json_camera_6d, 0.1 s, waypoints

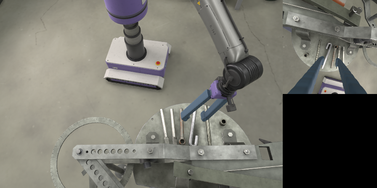R 259 105 1020, -13 42 90, -99 -3 -13, 70. Camera 1894, -10 -41 -90
{"arm": {"position": [0.259, 0.105, 1.020], "rotation": [0.027, 0.907, -0.420, -0.991, -0.029, -0.127], "gripper": 0.070}}

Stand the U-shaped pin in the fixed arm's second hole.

{"arm": {"position": [0.264, 0.138, 1.041], "rotation": [-0.114, 0.901, -0.418, -0.993, -0.103, 0.049], "gripper": 0.070}}
